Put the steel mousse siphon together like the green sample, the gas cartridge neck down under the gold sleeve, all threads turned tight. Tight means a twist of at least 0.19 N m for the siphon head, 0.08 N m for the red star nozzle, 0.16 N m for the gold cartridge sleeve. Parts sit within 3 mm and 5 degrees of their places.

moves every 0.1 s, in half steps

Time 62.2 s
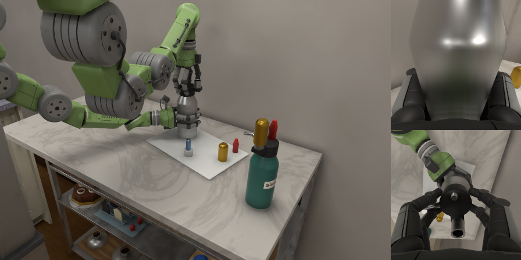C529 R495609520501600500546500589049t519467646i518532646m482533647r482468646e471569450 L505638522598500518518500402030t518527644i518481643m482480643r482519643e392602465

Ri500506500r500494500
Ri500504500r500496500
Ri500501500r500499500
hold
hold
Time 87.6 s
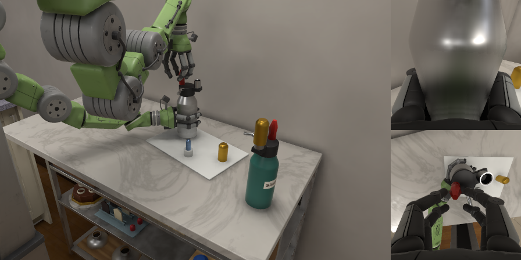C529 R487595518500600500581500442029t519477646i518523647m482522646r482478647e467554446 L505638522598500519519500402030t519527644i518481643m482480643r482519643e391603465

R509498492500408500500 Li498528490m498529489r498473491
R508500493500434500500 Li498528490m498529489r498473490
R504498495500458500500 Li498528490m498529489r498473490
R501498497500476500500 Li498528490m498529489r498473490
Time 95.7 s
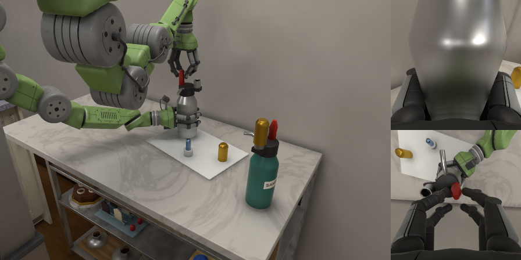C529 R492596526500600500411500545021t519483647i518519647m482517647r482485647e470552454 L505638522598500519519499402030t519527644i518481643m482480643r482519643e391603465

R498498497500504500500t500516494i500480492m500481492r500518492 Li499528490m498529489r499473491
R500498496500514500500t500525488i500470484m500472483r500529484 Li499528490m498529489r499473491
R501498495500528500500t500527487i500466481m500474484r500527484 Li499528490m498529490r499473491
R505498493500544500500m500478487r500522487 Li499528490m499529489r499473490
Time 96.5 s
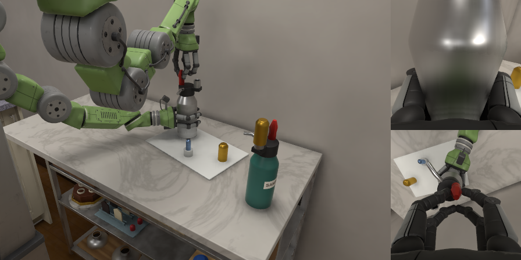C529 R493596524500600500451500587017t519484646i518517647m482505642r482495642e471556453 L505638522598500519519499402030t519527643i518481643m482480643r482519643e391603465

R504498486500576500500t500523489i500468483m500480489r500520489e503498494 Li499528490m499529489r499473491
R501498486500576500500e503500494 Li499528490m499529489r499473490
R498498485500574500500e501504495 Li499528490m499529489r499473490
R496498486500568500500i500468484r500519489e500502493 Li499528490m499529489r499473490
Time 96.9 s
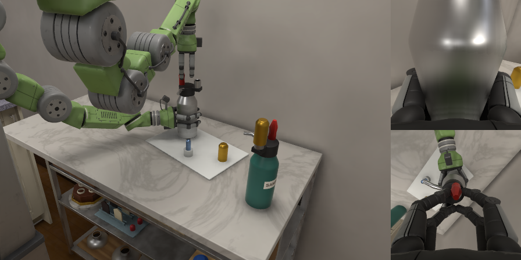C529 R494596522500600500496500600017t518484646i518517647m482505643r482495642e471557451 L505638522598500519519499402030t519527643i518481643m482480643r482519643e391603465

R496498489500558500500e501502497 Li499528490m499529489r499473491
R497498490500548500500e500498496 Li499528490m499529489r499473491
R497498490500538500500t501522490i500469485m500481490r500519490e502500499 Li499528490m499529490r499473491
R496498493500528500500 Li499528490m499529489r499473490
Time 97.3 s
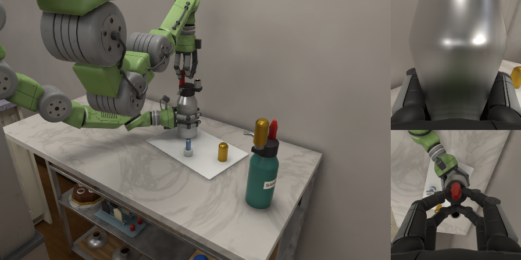C529 R494596520500600500538500593017t518484646i518517647m482505643r482495642e470557450 L505638522598500519519500402030t519527644i518481643m482480643r482519643e392602465

R497498495500520500500 Li499528490m499529489r499473490
R497498495500514500500 Li499528490m499529489r499473490
Rt501521490i500471485m500483490r500517490 Lm499529490r499473491
Rt501521491i499472486r500516491 Lm499529490r499473491
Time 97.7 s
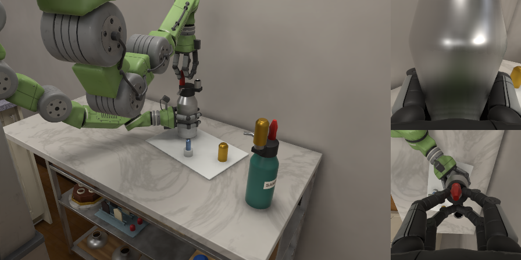C529 R494596520500600500547500589017t518484646i518517647m482505643r482495643e470558449 L505638522598500518518500402030t519527644i518481643m482480643r482519643e392602465

Rt501520491m500484491 Lm499529489r499473491
Ri499472487 Lm499529489r499473490
R498498497500506500500 Lm499529489r499473490
R497498495500514500500i499473487e501494502 Lm499529489r499473490
R497498495500518500500 Lm499529489r499473491
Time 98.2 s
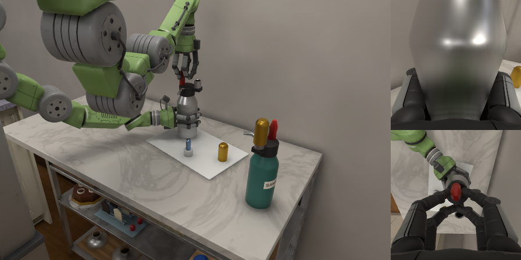C529 R493596520500600500551500586017t517484647i518517646m482505643r482495643e470557449 L505638522598500518518500402030t519527644i518481643m482480643r482519643e392602465

R497498495500518500500i499473487r500515491 Lm499529490r499473491
R497498495500512500500i499473488m500485492r500515492 Lm499529490r499473491
Ri498473488 Lm499529489r499473490
R498498497500504500500i498473487 Lm499529489r499473490
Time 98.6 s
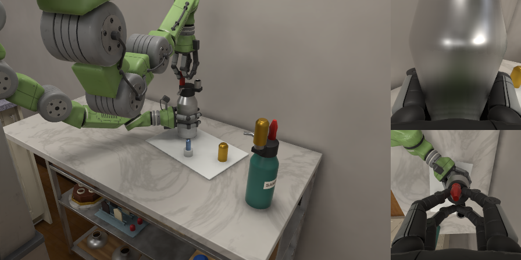C529 R493596519500600500556500583017t517484647i518517647m482505643r482495643e470557449 L505638522598500518518500402030t519527644i518481643m482480643r482519643e392602465

Ri498473487 Lm499529489r499473490
Ri498473487 Lm499529489r499473491
Rt501510496i499486495m500492496r500508496 Lm499529489r499473491
Rt501500500i500499500m500499500r500501500 Lm499529490r499473491
Rt500499500i500501500m500501500r500499500 Lm499529489
Rt500499500i500501500m500501500r500499500 Lm499529489r499473490
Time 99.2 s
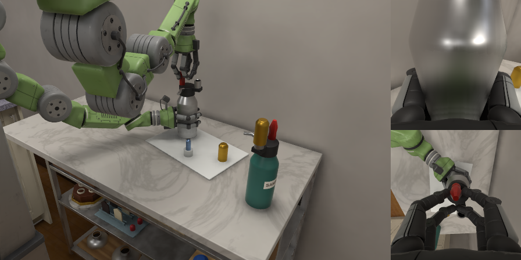C529 R493596519500600500557500582021t517482647i518519647m482507644r482493644e470557449 L505638522598500519519500402030t519527644i518481643m482480643r482519643e392602465

Rt500498500i500501500m500502500r500498500 Lm499529489r499473490
Rt500498500i500502500m500502500r500498500 Lm499529489
Rt500493499i500507499m500512501r500488501 Lm499529490r499473491
Rt501495499i500506499m500513502r500487502 Lm499529490r499473491
Rt501497500i500502500m500512503r500488503 Lm499529490r499473491
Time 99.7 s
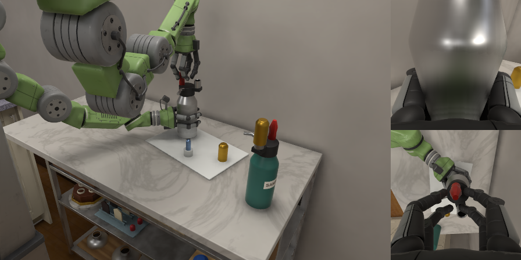C529 R493596519500600500557500582032t517476646i518524646m482516645r482484644e470557449 L505638522598500519519500402030t519527644i518481643m482480643r482519643e391602465

Rm500507502r500493502 Lm499529489
Rm500504501r500496501 Lm499529489
Lm499529489
R498488497 Lm499529489
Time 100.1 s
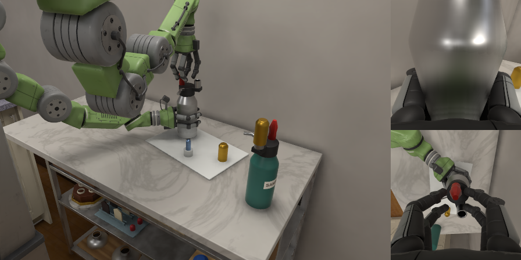C529 R493596519500600500557500582032t518476647i518524647m482523647r482477646e470557449 L505638522598500519519500402030t519527644i518481643m482480643r482519643e391602465

R500470496m500501500e501470502 Lm499529489
R508456490 Lm499529489
R523456484 Lm499529489
R544472472 Lm499529489
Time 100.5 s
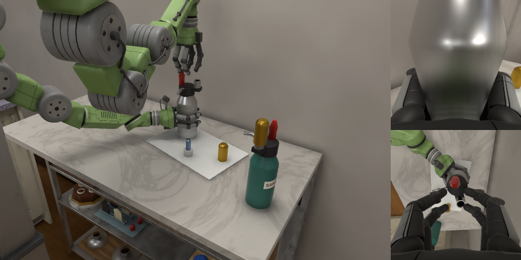C529 R497588518500600500557500582032t518476647i518524647m482524647r482477646e471551448 L505638522598500519519500402030t519527644i518481643m482480643r482519643e392602465

R568492458 Lm499529489
R579520445 Lm499529489
R578542436
R564564432
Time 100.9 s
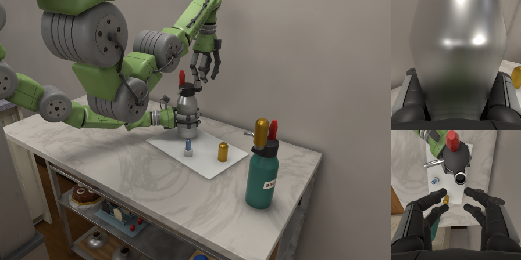C529 R513594506499600501557500582032t518476647i518524647m482524647r482477646e477554442 L505638522598500519519500402030t519527644i518481643m482480643r482519643e391602465

R545576430
R518586432e493568448
R494592434e479568445
R472594440499500498500
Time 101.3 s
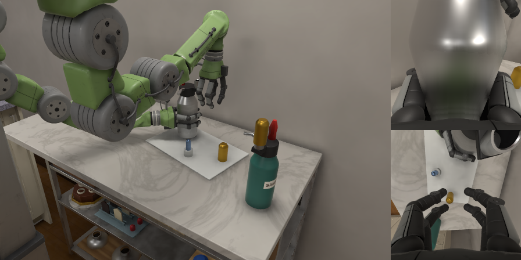C529 R516612493500600501557500582032t518476647i518524647m482524647r482477646e476568431 L505638522598500519519500402030t519527644i518481643m482480643r482519643e391603465

R456592445
R447586450
R443582455
R447568461
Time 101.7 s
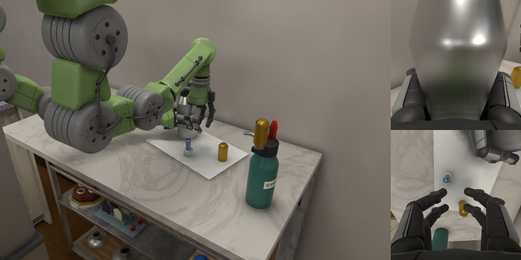C529 R505630483500600500557499582032t518476647i518524647m482524647r482477646e468582419 L505638522598500519519500402030t519527644i518481643m482480643r482519643e391603465

R458552471
R474530483
R488512491
hold
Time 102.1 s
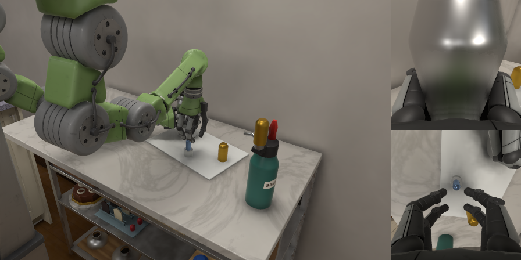C529 R501636480500600500557499582032t518476647i518524647m482524647r482477646e464587413 L505638522598500519519500402030t519527644i518481643m482480643r482519643e391603465

hold
hold
hold
R497498499
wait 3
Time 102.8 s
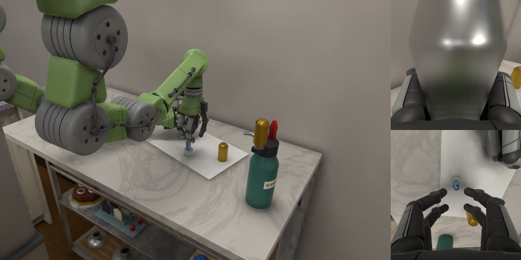C529 R501636480500600500557500582032t518476647i518524647m482524647r482477646e464587414 L505638522598500519519500402030t519527644i518481643m482480643r482519643e391603465

R497514499
R497532499
R497542499
R498538501
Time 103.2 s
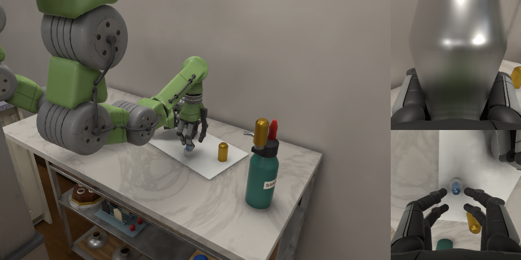C529 R501642481500600500557500582032t518476647i518524647m482524647r482477646e464590414 L505638522598500519519500402030t519527644i518481643m482480643r482519643e391603465

R497524499
hold
hold
R498498497
hold
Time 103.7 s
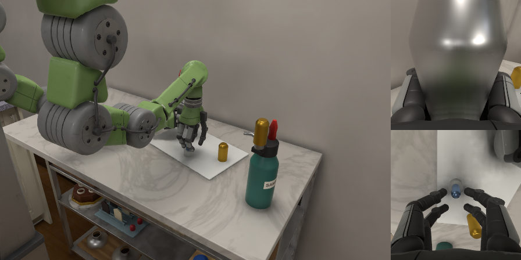C529 R501644481500600500557500582032t518476647i518524647m482524647r482477646e463591413 L505638522598500519519500402030t519527644i518481643m482480643r482519643e391603465

hold
Rt500506500i500494500m500494500r500505500e501492502
R499498498t500512500i500489500m500489500r500511500
Rt500503499i500495499m500495499r500504499
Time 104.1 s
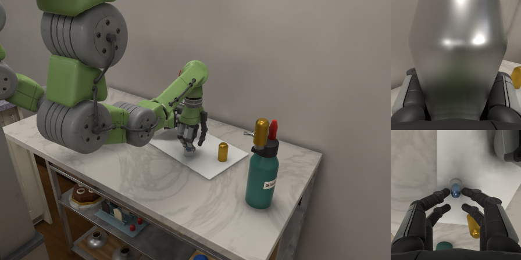C529 R501644480500600500557500582017t518484647i518517647m482517647r482483647e463590413 L505638522598500519519500402030t519527644i518481643m482480643r482519643e392603465

Rt500507498i500489497m500489497r500510497
R499498498t500501500i500499500m500496500r500503500
Rt500503499i500497499m500498499r500502500
Rt500506498i500491497m500494498r500506498
